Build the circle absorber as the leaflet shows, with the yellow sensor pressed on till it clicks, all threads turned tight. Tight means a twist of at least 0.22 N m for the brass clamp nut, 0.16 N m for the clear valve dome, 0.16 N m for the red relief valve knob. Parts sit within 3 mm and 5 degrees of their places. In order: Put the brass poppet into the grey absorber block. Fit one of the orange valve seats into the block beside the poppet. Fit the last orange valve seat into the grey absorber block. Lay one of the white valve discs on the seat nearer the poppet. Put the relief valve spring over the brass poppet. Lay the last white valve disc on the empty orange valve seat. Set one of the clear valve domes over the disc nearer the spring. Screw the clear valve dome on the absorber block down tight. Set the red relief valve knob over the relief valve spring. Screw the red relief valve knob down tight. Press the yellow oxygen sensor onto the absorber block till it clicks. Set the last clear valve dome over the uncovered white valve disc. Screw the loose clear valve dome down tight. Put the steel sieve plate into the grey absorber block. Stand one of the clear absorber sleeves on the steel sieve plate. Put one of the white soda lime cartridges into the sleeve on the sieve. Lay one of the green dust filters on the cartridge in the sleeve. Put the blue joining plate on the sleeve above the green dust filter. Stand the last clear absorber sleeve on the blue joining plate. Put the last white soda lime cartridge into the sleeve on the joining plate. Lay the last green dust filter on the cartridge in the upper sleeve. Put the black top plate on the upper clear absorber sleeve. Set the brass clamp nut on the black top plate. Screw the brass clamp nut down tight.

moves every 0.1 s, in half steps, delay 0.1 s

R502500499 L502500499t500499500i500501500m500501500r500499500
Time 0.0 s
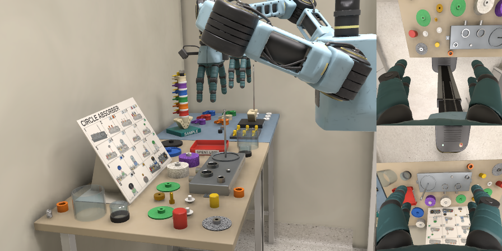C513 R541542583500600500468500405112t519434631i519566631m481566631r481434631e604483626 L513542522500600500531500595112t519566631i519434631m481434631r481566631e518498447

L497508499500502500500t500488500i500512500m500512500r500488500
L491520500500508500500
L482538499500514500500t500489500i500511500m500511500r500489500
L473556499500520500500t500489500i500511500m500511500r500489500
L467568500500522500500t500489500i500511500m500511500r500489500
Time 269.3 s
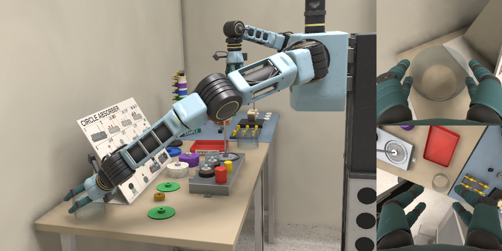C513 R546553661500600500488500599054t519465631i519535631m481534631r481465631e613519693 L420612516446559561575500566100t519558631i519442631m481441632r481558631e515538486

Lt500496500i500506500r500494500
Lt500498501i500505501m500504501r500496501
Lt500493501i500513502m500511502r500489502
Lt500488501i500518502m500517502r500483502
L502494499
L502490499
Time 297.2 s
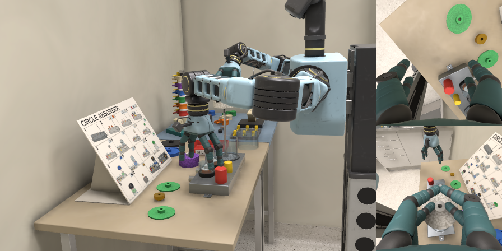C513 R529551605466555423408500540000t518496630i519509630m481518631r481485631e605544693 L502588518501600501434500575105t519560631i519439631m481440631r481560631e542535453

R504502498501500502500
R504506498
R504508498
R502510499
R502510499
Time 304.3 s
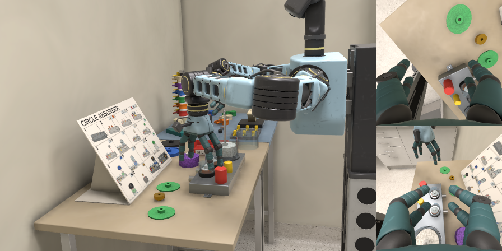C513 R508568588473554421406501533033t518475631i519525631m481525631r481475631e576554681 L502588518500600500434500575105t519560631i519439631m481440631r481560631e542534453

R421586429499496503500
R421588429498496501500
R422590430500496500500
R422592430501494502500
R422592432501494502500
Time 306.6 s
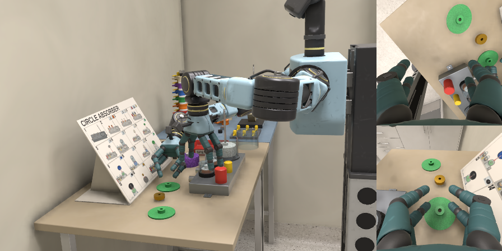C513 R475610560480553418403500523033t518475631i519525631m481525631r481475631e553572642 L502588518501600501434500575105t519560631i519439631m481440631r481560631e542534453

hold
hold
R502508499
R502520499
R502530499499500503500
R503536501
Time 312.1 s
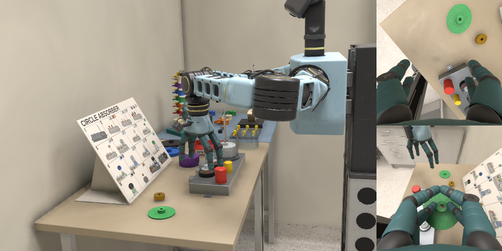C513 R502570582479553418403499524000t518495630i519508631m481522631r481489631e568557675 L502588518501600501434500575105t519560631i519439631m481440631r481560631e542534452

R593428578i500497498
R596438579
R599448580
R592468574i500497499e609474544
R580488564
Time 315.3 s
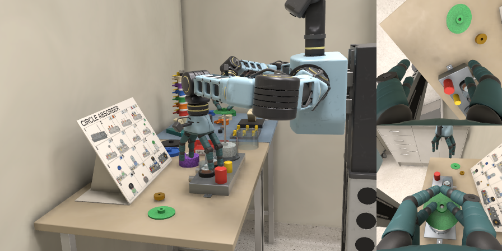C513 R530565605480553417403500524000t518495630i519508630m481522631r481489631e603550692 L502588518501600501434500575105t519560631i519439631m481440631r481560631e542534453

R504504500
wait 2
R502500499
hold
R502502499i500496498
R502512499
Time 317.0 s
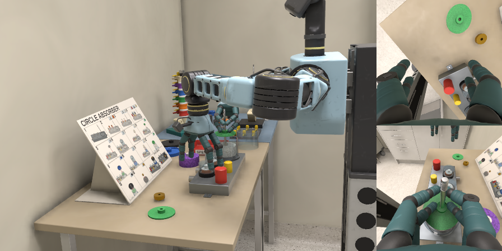C513 R530588605480553417403500523000t518495630i519508631m481522631r481489631e605557691 L502588518501600501434500575105t519560631i519439631m481440631r481560631e542534453

R504532498
R504520498
R502512499
R502506499
hold
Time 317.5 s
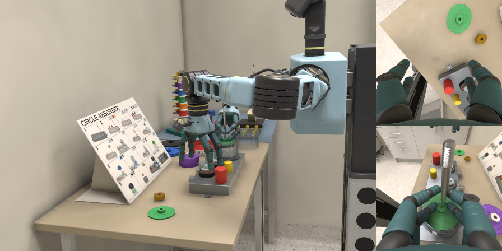C513 R530594605480553417403500523000t518495630i519508631m481522631r481489631e606558690 L502588518501600501434500575105t519560631i519439631m481440631r481560631e542534453

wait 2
Rt500500499i500498499r500504498
Rt500492501i500506500m500497499r500497499
Rt500483501i500515501m500501500r500489500
Rt500481501i500517501m500502500r500487500
Rm500503500r500487500
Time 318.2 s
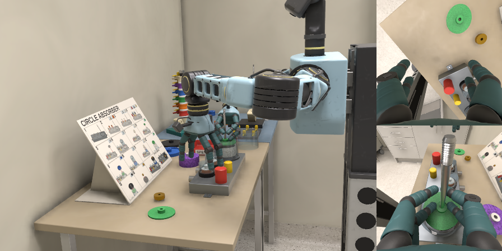C513 R530594605480553418403500524008t518488631i519512631m481522631r481486631e606559690 L502588518501600501434500575105t519560631i519439631m481440631r481560631e542534453

Rr500490500
Rt500498500r500493500
Ri500500499r500494500
Rt500501500
hold
hold
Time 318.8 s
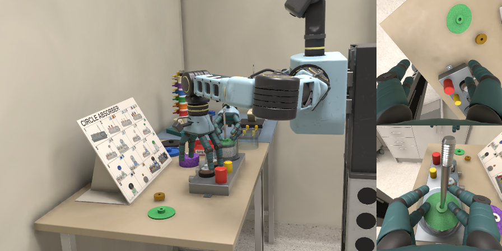C513 R530594604480553418403500523033t518475631i519524631m481524631r481474630e605559690 L502588518501600501434500575105t519560631i519439631m481440631r481560631e542534453

R506478508r500497501
R507454521
R514430549r500499501
R516420577500502500500t500499500i500501500r500502500
R499434598499510498500r500503500
R471456604500520500500
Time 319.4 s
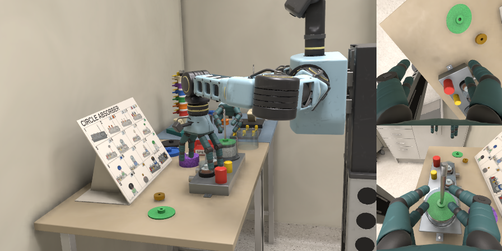C513 R532583613479553418403500524033t518475631i519525631m481525631r481473631e613551692 L502588518501600501434500575105t519560631i519439631m481440631r481560631e542534453

R436490596500528500500
R408520582500532500500e478510499
R391538570500534500500e456524496
R384546564500536500500e446526494
R385550562500536500500e442532489
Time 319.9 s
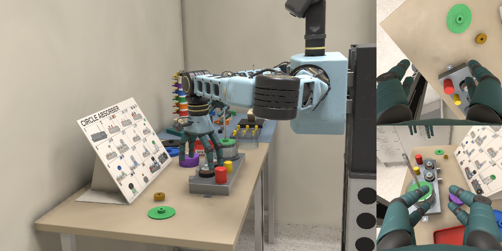C513 R516584632464553423410501543034t518475631i519525631m481525631r481475631e609552692 L502588518500600500434500575105t519560631i519439631m481440631r481560631e542534453

R385550562501536502500
R385552562501538502500
R385552562503538501500
R385554560503538501500
R386554559503536501500
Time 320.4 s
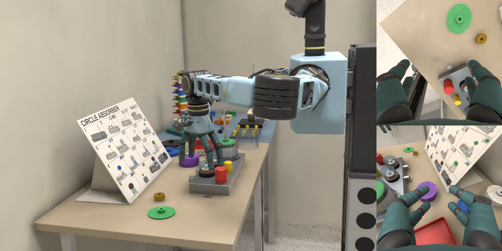C513 R492594645446553434423501564034t518475631i519525631m481525631r481475631e596559688 L502588518500600500434500575105t519560631i519439631m481440631r481560631e542534453

R398556551503534501500
R416558543503530501500
R445556528503526501500
R468550517501520502500
R486534509
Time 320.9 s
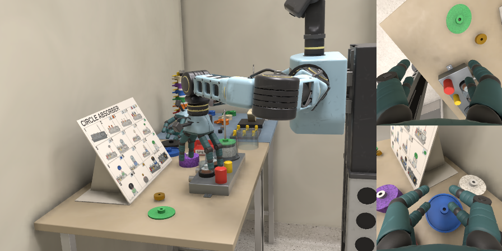C513 R473606655434553447438501578034t518475631i519525631m481525631r481475631e586565683 L502588518501600500434500575105t519560631i519439631m481440631r481560631e542534452

R495518503
hold
hold
hold
hold
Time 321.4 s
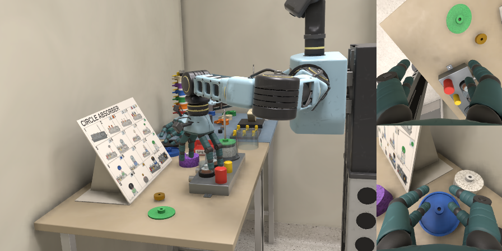C513 R472609656432553450441500581034t518475631i519525631m481525631r481475631e585566682 L502588518501600501434500575105t519560631i519439631m481440631r481560631e542534452

R501508497502500499500
R501518497
R500530496
R501534497
R502532499
R502524499
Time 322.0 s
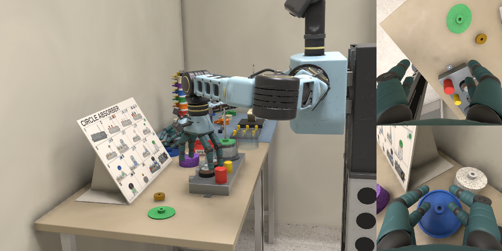C513 R472614655432554450441500581034t518475631i519525631m481525631r481475631e584569680 L502588518501600501434500575105t519560631i519439631m481440631r481560631e542534453

hold
R502504499
hold
Rt500505500i500496501m500495500r500506500
hold
Rt500505500i500496500m500495500
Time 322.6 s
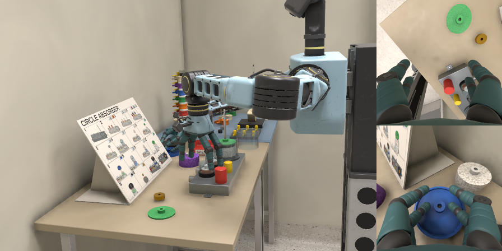C513 R471616655432554450441500581031t518477631i519524631m481523631r481477631e584570680 L502588518501600501434500575105t519560631i519439631m481440631r481560631e542534452

Rt500506500i500494500m500495500r500506500
Rt500505500i500494500m500495500r500506500
Rt500506500m500495500r500506500
Rt500506500i500495500m500495500r500503500
Rt500506500i500494500m500500499r500500499
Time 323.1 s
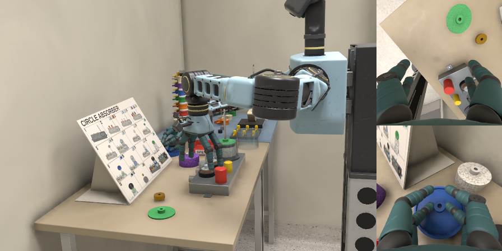C513 R471616655432554450441500581017t518484631i519517631m481518631r481483632e584570680 L502588518501600501434500575105t519560631i519439631m481440631r481560631e542534453

Rt500506500i500494500m500500499r500500499
Rt500506500i500494500
Rt500506500i500494500
Rt500505500i500494500
Ri500494500
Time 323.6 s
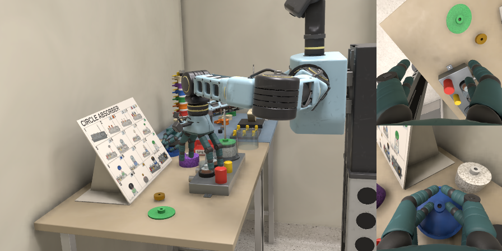C513 R471616655432554450441500581000t518494631i519509631m481518631r481482631e584570680 L502588518501600501434500575105t519560631i519439631m481440631r481560631e542534453

Rt500503498i500495497m500495498r500506498
hold
Rt500505498i500494497m500493499r500507499
R503494501r500507499
R503488501t500504499m500494499
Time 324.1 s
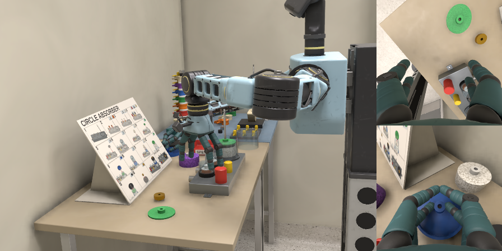C513 R471616655432554450441500581000t518495631i519508631m481517631r481484631e584569680 L502588518501600501434500575105t519560631i519439631m481440631r481560631e542534452

R502484499i500494498
R502478499
R502474499
R502472499t500503498i500495497
R504474498
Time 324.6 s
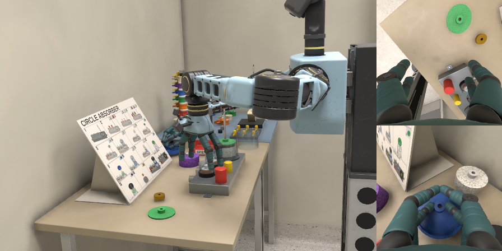C513 R471613655432554450441500581000t518495631i519508631m481517631r481484632e584568681 L502588518501600501434500575105t519560631i519439631m481440631r481560631e542534452

R504480498
R503484501i500495498
hold
R502494499t500502499
Ri500495498e496494502
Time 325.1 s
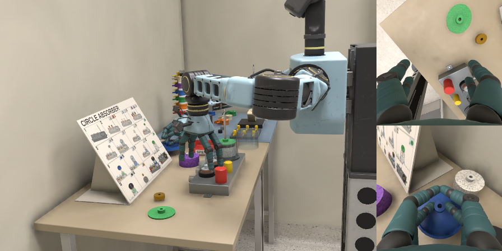C513 R472609655432554450441500581000t518495631i519508631m481517631r481484632e585566682 L502588518501600501434500575105t519560631i519439631m481440631r481560631e542534452

hold
hold
Ri500496498
hold
R505486497
R510464493500496500500
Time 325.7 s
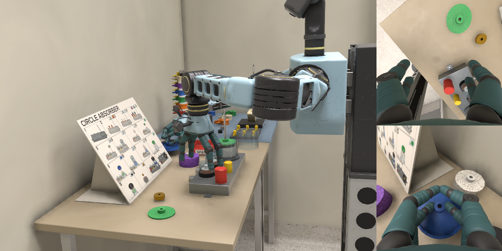C513 R472609655432554450441500581000t518495631i519508631m481517631r481484632e585565682 L502588518501600500434500575105t519560631i519439631m481440631r481560631e542534452

R521436484500490500500
R534412473500486500500
R548398460500482500500t500502499
R558392453500480500500
R562392447500480500500
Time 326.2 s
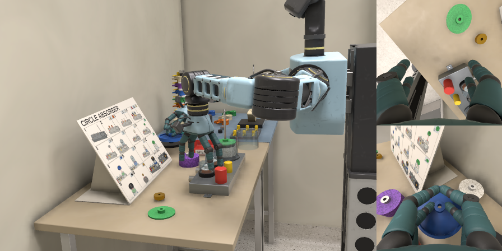C513 R477595650436554445435500576000t518495631i519508631m481517631r481484632e590559687 L502588518501600500434500575105t519560631i519439631m481440631r481560631e542534452

R565396446498480501500
R568398442498480501500
R570400441498478501500
R573404438500478500500
R576408436500478500500t500502499
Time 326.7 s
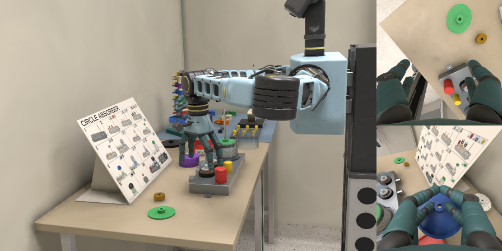C513 R489576640443553438426500568000t518495631i519508631m481517631r481484632e595553690 L502588518501600501434500575105t519560631i519439631m481440631r481560631e542534453

R579414433500480500500e522466510
R583420431499480498500
R587428427497480499500
R592438422497478499500
R595450419498478501500i500497498
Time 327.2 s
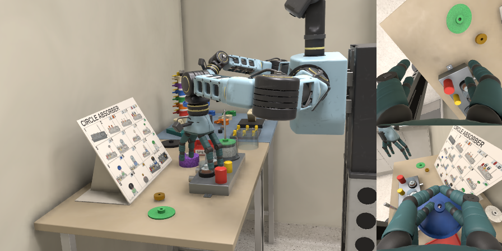C513 R505558626452554431418500557000t518495631i519508631m481517631r481484632e600546692 L502588518501600500434500575105t519560631i519439631m481440631r481560631e542534453

R597466415500478500500
R593486420500480500500
R584508428499482498500
R564526448497486499500
R540536468497488499500
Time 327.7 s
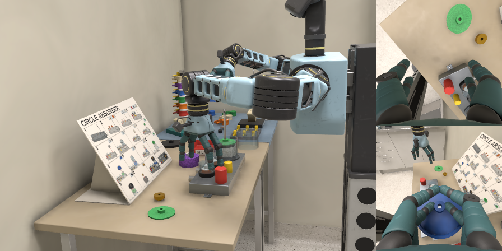C513 R525553608462553424410500544000t518495630i519508630m481517631r481484632e606544693 L502588518501600501434500575105t519560631i519439631m481440631r481560631e542534453

R521534484
R508522494500496500500
hold
hold
hold
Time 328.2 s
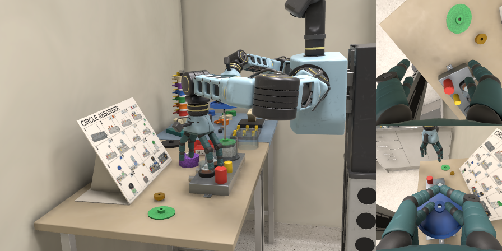C513 R528558605466553423409500541000t518495630i519508630m481517631r481484632e607546693 L502588518501600501434500575105t519560631i519439631m481440631r481560631e542534453

hold
R503500501503500497500
R503502501505500496500
R503504501505500496500
R503508501i500496499
R503510501
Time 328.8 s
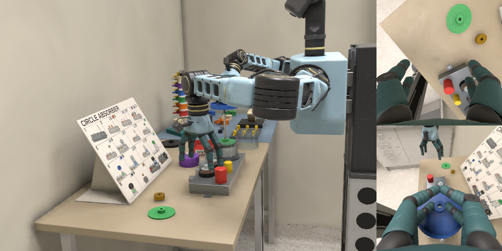C513 R528559605467555424409501541000t518495630i519508630m481517631r481484632e606546693 L502588518501600501434500575105t519560631i519439631m481440631r481560631e542534453

R503512501
R503512501
R502512499
R502512499
R504512498
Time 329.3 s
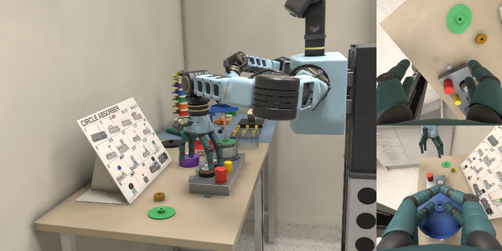C513 R528562605467556424409501541000t518495630i519508630m481517631r481484632e606546693 L502588518501600501434500575105t519560631i519439631m481440631r481560631e542534453

R504512500
R503512501
R503512501
R502510499
R502508499
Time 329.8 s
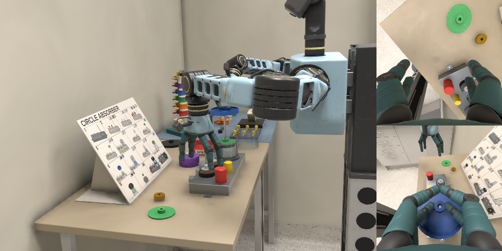C513 R528564605467556424409501541000t518495630i519508630m481517631r481484632e607547693 L502588518501600501434500575105t519560631i519439631m481440631r481560631e542534453

hold
hold
Rt500501499
hold
hold
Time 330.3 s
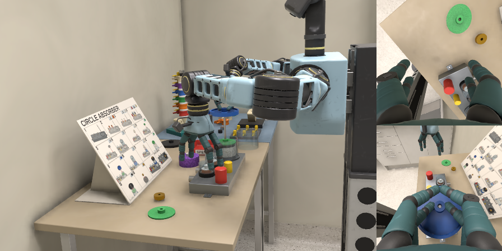C513 R528565605467556424409501541000t518494630i519508630m481517631r481484632e607547693 L502588518501600501434500575105t519560631i519439631m481440631r481560631e542534453

R503512501
R503530501
R503552501
R502566499
R504576498t500502499
R504578498e501512497
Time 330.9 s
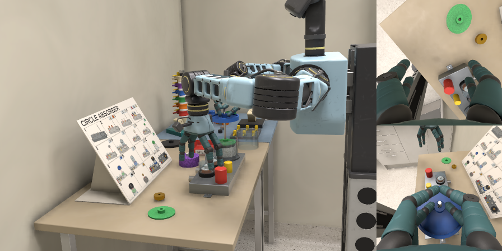C513 R528574605467555424409502541000t518494630i519508630m481517631r481484632e608550692 L502588518501600501434500575105t519560631i519439631m481440631r481560631e542534453

R504572500
R503562501
R503550501
R503538501
R503524501
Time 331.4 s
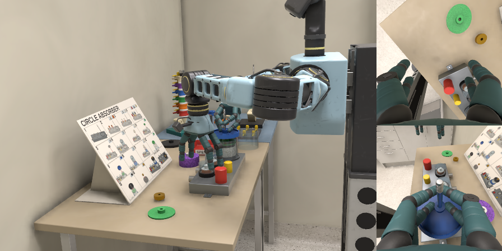C513 R528587605467555424409501540000t518494630i519508630m481517631r481484632e608552692 L502588518501600501434500575105t519560631i519439631m481440631r481560631e542534453

R503512501
R502506499
hold
R502500499
hold
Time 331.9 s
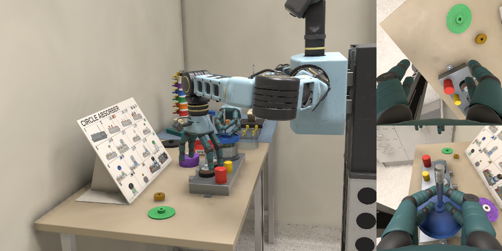C513 R528590605467556424409501541000t518494630i519508630m481517631r481484632e608553692 L502588518501600501434500575105t519560631i519439631m481440631r481560631e542534453

hold
Rt501500500i500499499m500495498r500505498
Rt500492501i500507500m500500499r500499499
Rt500482501i500516501m500505500r500493499
Rt500481501i500518501m500507500r500492500
Rm500507500r500492500
Rt500494500i500507500m500504500r500496500
hold
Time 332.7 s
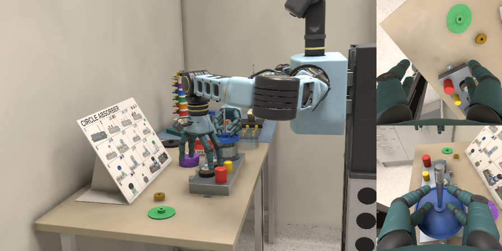C513 R528590605467556424409501541033t519475631i519524631m481524631r481476631e608553692 L502588518501600501434500575105t519560631i519439631m481440631r481560631e542534453

hold
Rt500501500
Ri500499500
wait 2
R503480503
R506462508
R514444526
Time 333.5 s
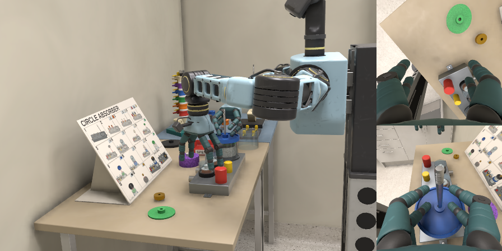C513 R528588605467556424409501541033t519475631i519525631m481525631r481476631e609552692 L502588518501600501434500575105t519560631i519439631m481440631r481560631e542534453

R524436546t500495500i500505500m500506500r500494500
R529432564502500499500t500483500i500517500m500518500r500482500
R534436573505500497500t500471500i500529500m500529500r500471500
R537454580511502495500t500469500i500532500m500532500r500468500
R541474584518504492500t500478499
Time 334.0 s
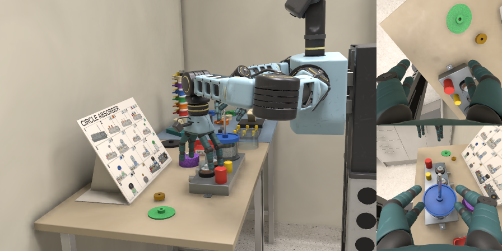C513 R534575618467558426409501541082t519450632i519548632m481548632r481452632e621543692 L502588518501600501434500575105t519560631i519439631m481440631r481560631e542534453

R545498587524506489500
R547516586525508488500
R548530586525508488500
R548536584527508487500
R548538584527508487500
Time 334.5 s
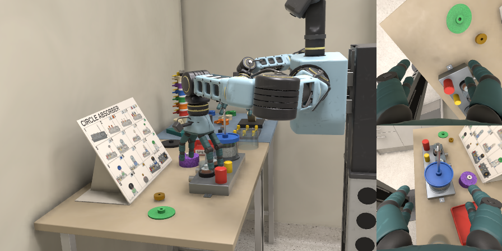C513 R543577634468570437411501546105t519439631i519560631m481561631r481439632e633537690 L502588518501600501434500575105t519560631i519439631m481440631r481560631e542534453

R546538585526508486500
R546538585526508486500
R548540584526508486500
R548542584526508486500e531484481
R546544580526508486500
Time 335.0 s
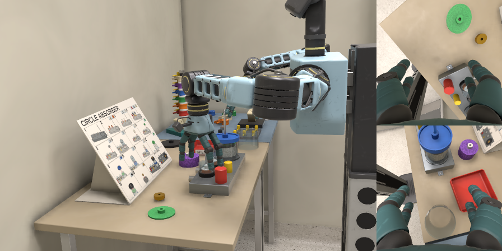C513 R552585652472583452414500551105t519439631i519561631m481561631r481439631e642531685 L502588518501600501434500575105t519560631i519439631m481440631r481560631e542534453

R538546568525506486500
R531548554521506488500
R520546535517504490500
R513538518512504492500
R505524506508502494500
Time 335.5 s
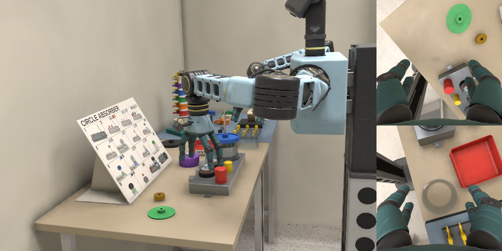C513 R559596664478592467416500555105t519439631i519561631m481561631r481439631e646528683 L502588518501600500434500575105t519560631i519439631m481440631r481560631e542534453

R503512501
hold
hold
hold
R502510499501500502500
R502522499
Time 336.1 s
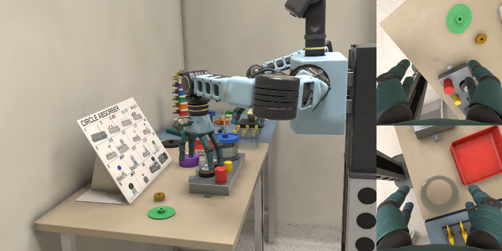C513 R559598665480593469417500555105t519439631i519561631m481561631r481439631e645529683 L502588518501600500434500575105t519560631i519439631m481440631r481560631e542534453

R503538497
R503548497
R501552497
R502548499
R502538499
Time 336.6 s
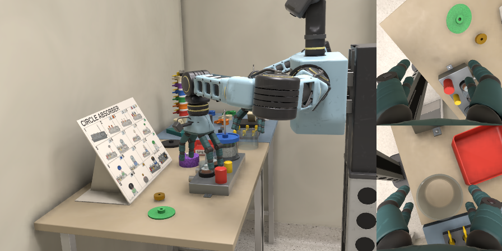C513 R559605664479593469417500555105t519439631i519561631m481561631r481439631e643529684 L502588518500600500434500575105t519560631i519439631m481440631r481560631e542534453

R502526499
R502514499
R502506499
hold
Rt500506500i500495500m500495500r500505500
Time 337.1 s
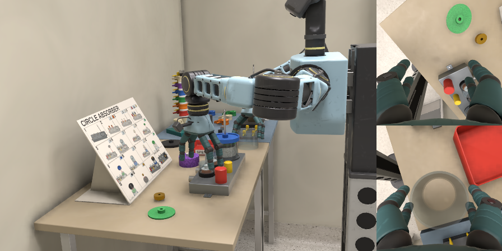C513 R559611664479593469417500555105t519439631i519561631m481561631r481439631e641530685 L502588518500600500434500575105t519560631i519439631m481440631r481560631e542534453

Rt500512500i500489500m500489500r500511500
Rt500512500m500489500
Rt500504500m500493500
Rt500503501i500496501m500496501r500504501
Rt500506501i500489501m500490501r500510501
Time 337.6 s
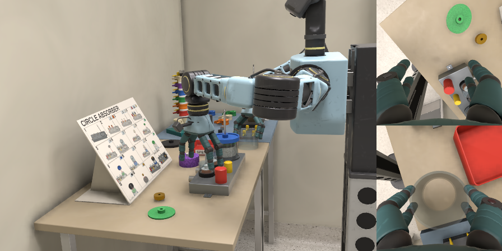C513 R559611664479593469417500555085t519450632i519551632m481550632r481450632e641530685 L502588518501600500434500575105t519560631i519439631m481440631r481560631e542534453

Rt500511501i500483501m500485501r500516501
R502498499
R502494499i500484501
R502490499
R502484499
R502478499
R502474499
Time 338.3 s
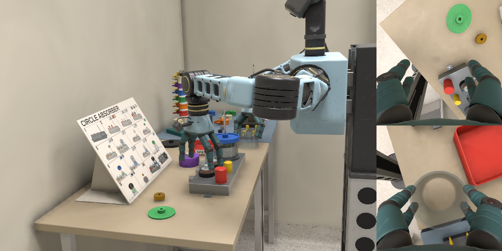C513 R559609664479593469417500555083t519451631i519550632m481549632r481450632e642530685 L502588518501600500434500575105t519560631i519439631m481440631r481560631e542534453

R502474499
R502476499
R502480499
R502484499
R502490499
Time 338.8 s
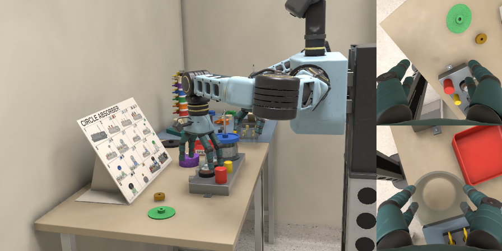C513 R559605664479593469417500555083t519451631i519550632m481549632r481450632e643529684 L502588518501600500434500575105t519560631i519439631m481440631r481560631e542534453

hold
hold
hold
R498476492
R495450485
R485418467
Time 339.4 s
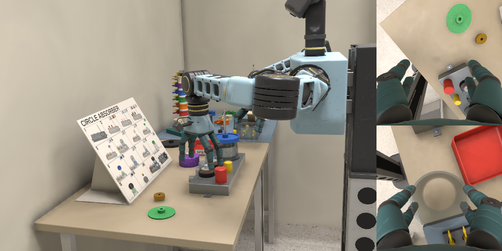C513 R559603664479593469417500555083t519451631i519550632m481549632r481450632e644529684 L502588518501600500434500575105t519560631i519439631m481440631r481560631e542534453

R477398451
R471390436
R466388427
R462392423
R460394419
